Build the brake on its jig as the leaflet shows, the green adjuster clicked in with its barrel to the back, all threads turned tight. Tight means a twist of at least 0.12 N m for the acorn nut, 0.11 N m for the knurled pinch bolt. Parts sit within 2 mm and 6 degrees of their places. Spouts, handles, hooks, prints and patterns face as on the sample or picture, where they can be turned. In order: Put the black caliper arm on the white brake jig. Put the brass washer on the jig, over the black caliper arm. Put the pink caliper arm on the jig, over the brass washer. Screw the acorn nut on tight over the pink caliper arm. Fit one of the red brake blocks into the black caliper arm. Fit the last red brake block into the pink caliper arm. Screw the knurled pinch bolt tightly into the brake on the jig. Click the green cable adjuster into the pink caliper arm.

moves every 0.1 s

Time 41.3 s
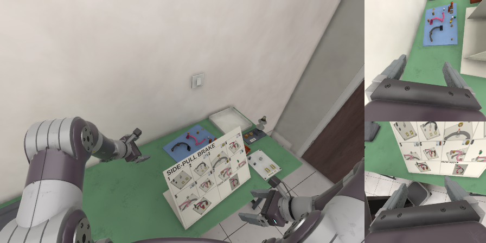C546 R557665306445575536562508578094e577554276 L454666372531573561556538426094e444567298

R500499499 L500499499
B501498500
B504493501
B509485502
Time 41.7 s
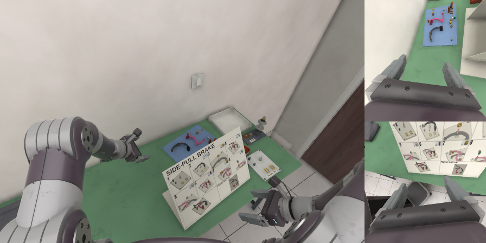C545 R557665307445575536562508578094e577554276 L455666372531573561556538426094e445567298

B513477502
B517470503
B520463504
B524457504
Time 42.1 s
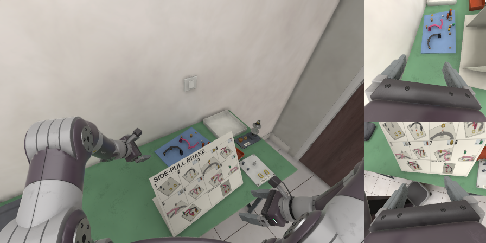C546 R557665306445575536562508578094e577554276 L455666372531573561556538426094e445567298

B527453504
B529449505
B531445506
B533441506
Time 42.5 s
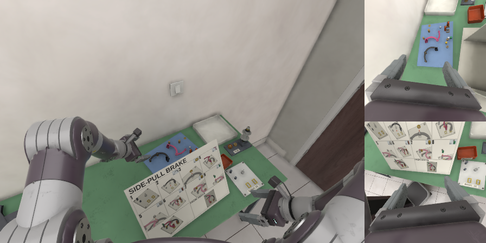C546 R557665306445575536562508578094e574554274 L455666372531573561556538426094e441567297

B534439506
B535439506
B535440506
B534440506
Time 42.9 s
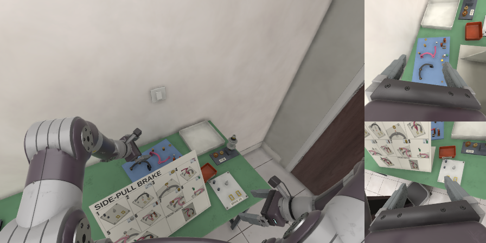C546 R557665306445575536562508578094e573554274 L454666371531573561556538426094e440567296

B532442506
B531445506
B529449506
B526454505
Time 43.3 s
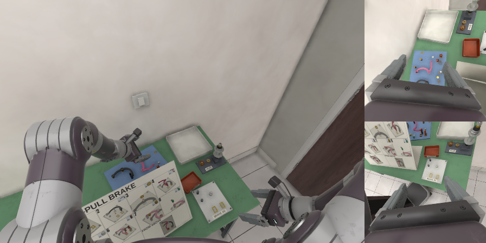C546 R556665306445575536562508578094e573554274 L454666371531573561556538426094e441567296

B523459504
B520465503
B516472503
B512479502
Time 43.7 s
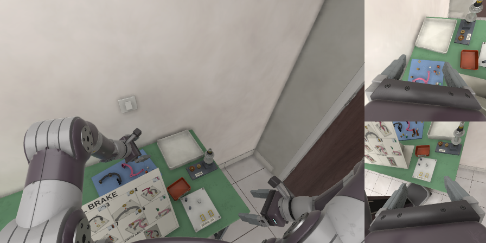C546 R556665306445575536562508578094e574554275 L454666371530573561556538426094e442567297

B508486501
hold
hold
hold
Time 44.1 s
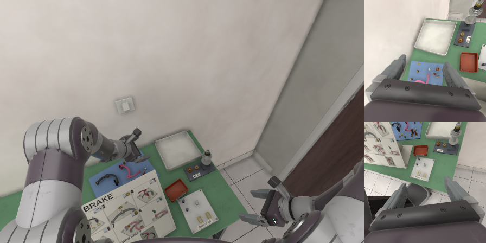C546 R556665306445575536562508578094e576554276 L454666371531573561556538426094e444567298

hold
hold
hold
hold
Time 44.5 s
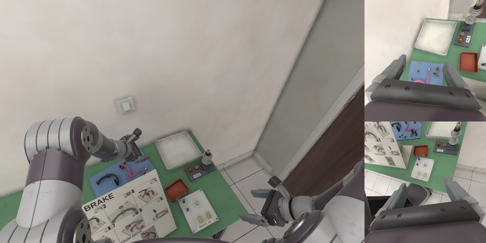C546 R557665306445575536562508578094e576554276 L454666371531573561556538426094e444567298

hold
hold
L496503497499500499494
L492508496497500497475
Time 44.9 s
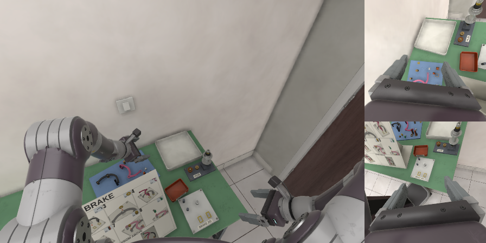C546 R557665306445575536562508578094e577554276 L453667371532573560556537426073e443567298

L484517494495499495500
L476525491494499493475
L469530488493499491500
L464532487492499490488
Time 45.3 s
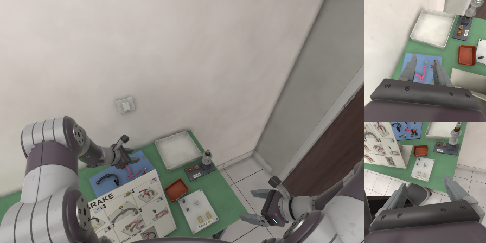C546 R557665306445575536562508578094e577554276 L442679367540575553560522423032e434573305

L462533485492500491500
L462532485493500491500
L462530485495500492500
L464528485496501493500
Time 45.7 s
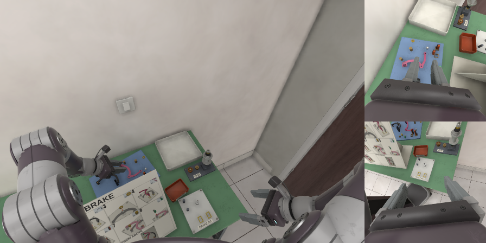C546 R557665306445575536562508578094e577554276 L426693361550574545562506421032e417587309

L469525486497501494500
L475521489498501496500
L485521493499500498500
L493522497
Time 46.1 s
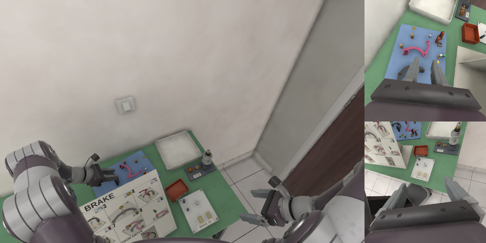C546 R557665306445575536562508578094e577554276 L417703357555572542561500421032e406599308

L498517499500500500500
L500511499
L500506499
L500504499
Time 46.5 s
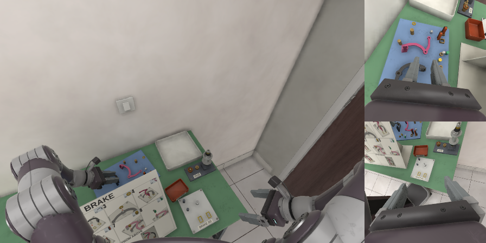C546 R557665306445575536562508578094e577554276 L416708357556572542561500420032e405605309

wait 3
L501499499
hold
L501498499
hold
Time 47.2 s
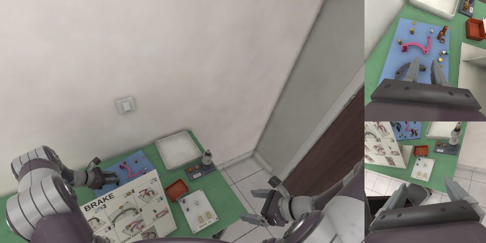C546 R557665306445575536562508578094e577554276 L416708357555572542561500421032e405605309

hold
L501499499
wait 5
L500502499
L499507499499500501500
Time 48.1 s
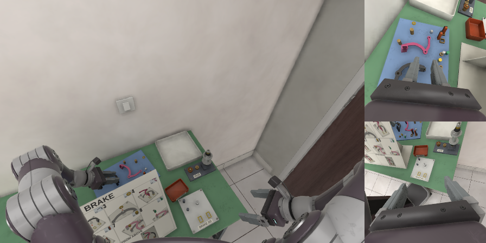C546 R557665306445575536562508578094e577554276 L417708357555572542561500421032e405606309

L499512499
L500515500500500501500
L500513500
L500508499
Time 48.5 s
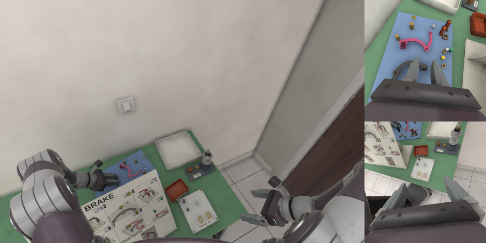C546 R557665306445575536562508578094e577554276 L416715357555573542561500420032e405611310

L500503498
L500501498
hold
hold
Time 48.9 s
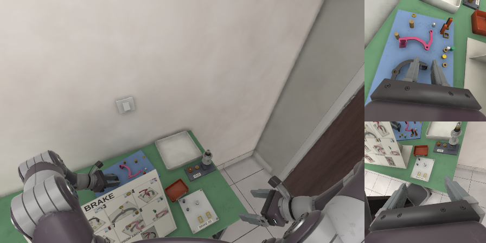C546 R557665306445575536562508578094e577554276 L416716357554573542561500420032e404612310

hold
hold
L501498500500501500468
hold
L500499500
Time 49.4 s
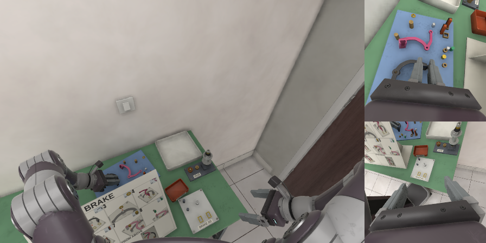C546 R557665306445575536562508578094e577554276 L416716357555573541560500420017e404612310

hold
hold
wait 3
L501493499
L501485499
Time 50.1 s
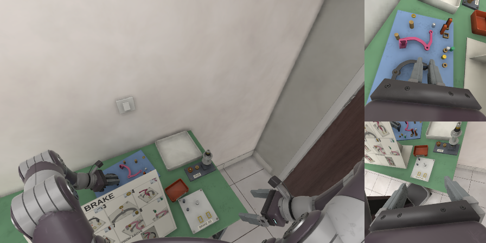C546 R557665306445575536562508578094e577554276 L416715357555573541560500420017e405611310

L501476499
L504471500500501500500
L514473502499502501500
L526479505498503502500
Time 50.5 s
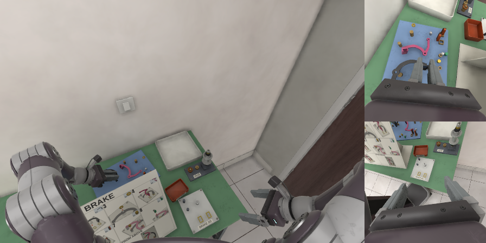C546 R557665306445575536562508578094e577554276 L417706358554573541560501420017e407601310

L539484508497504503500
L548488510496504504500
L552489510496504504500
L553489509497504504500
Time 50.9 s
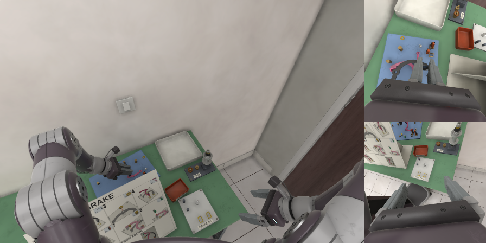C546 R557665306445575536562508578094e577554276 L435699362552578534555499417017e422592315

L552490509498504504500
L552490509498504504500
L552490509497504505500
L552491508497504505500
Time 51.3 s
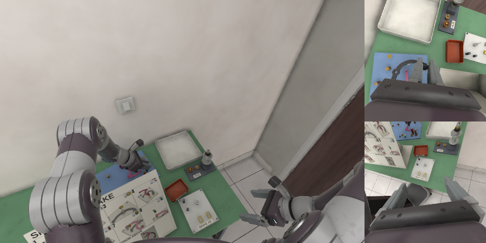C546 R557665306445575536562508578094e577554276 L461695367548584527550499413017e439586319

L552491507499504505500
L552490507500503504500
L552490504501503503500
L552491500501502503500
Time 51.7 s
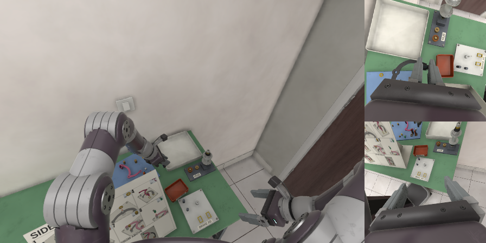C546 R557665306445575536562508578094e576554276 L484692369543587524545502411017e456582320

L552491494502502502500
L552492487502502500500
L548495477502502498500
L543498469501502496500
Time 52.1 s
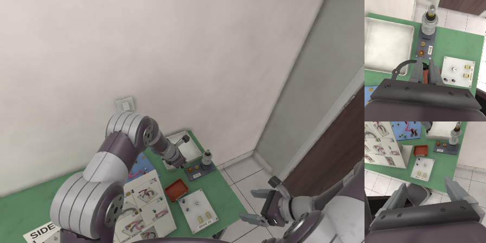C546 R557665306445575536562508578094e576554276 L506689364542587525543505410017e470580315

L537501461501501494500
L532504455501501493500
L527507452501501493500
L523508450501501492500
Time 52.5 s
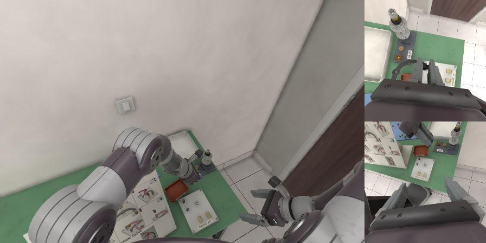C546 R557665306445575536562508578094e576554276 L521691346550583526542502409017e476582302

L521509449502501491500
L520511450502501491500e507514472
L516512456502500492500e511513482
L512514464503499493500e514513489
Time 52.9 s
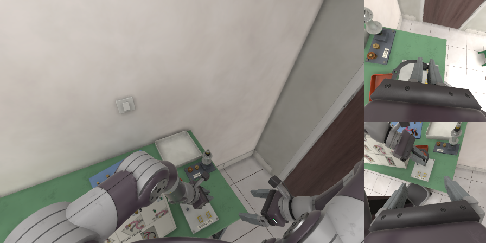C546 R557665306445575536562508578094e576554276 L530695326559576528542500409017e480587290

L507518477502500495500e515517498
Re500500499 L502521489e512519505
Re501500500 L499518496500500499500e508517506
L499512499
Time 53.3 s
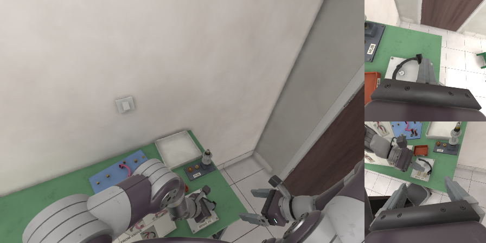C546 R557664306445575536562508578094e576553276 L532703319563572529542500409000e485594290

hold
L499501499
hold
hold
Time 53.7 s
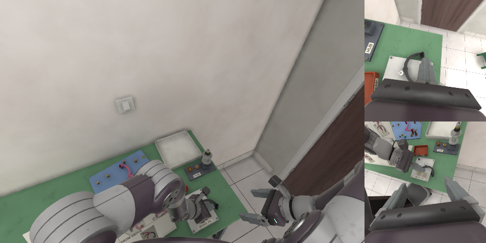C546 R557664306445575536562508578094e576554276 L532704319563572529542500409000e485596291

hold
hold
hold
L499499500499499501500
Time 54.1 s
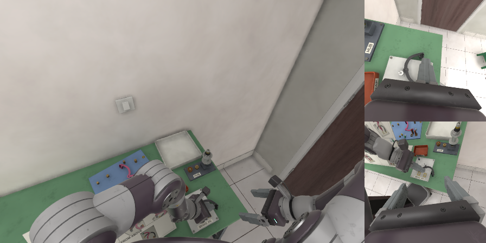C546 R557664306445575536562508578094e576554276 L532704319563572529542500409000e485596291

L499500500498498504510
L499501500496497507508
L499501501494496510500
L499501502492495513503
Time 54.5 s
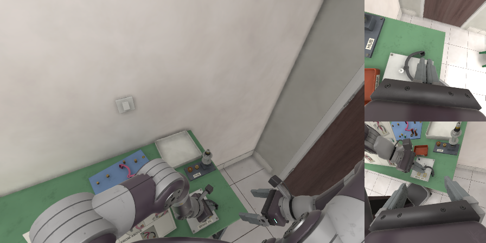C546 R557664306445575536562508578094e576554276 L532705320554580527547499411006e487593290

L499502501491494514511
L500502501490494514500
L500501502490493514508
L500500502491493512500
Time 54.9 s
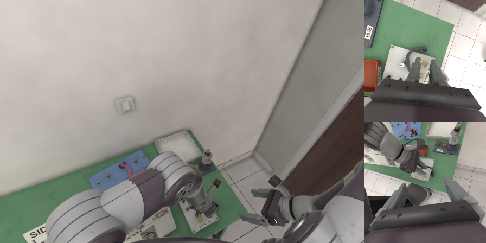C546 R557664306445575536562508578094e576554276 L533706320534592519555497417025e494588293

L501500502492494509500
L501500502493494507500
L500499501496496504500e513496510
hold
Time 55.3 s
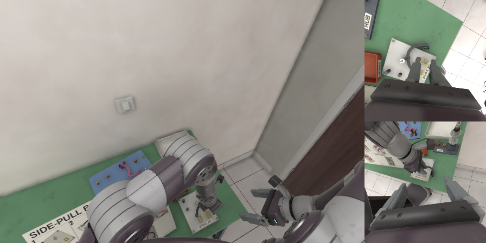C546 R556664306445575536562508578094e575553275 L532706321522597511562495422025e503585299

Re501500500 Le496502496
hold
hold
hold
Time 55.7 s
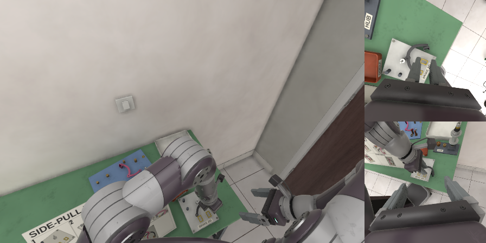C546 R557663306445575536562508578094e576552276 L533705321522597512562495422025e502584299

hold
hold
L499499499500500500507
L501499501499497501500e505500504
